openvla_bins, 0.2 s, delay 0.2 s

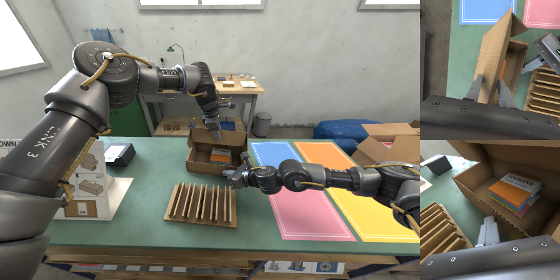R 71 151 639, -60 8 79, 69 -44 57, 0. L 42 -23 646, 29 69 67, -13 72 -69, 33. Base. Head 6 38. Camera 563, 0 -79 -62

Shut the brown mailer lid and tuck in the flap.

128 128 128 128 128 128 0 127 139 126 147 130 126 75 128 128 128 128 128
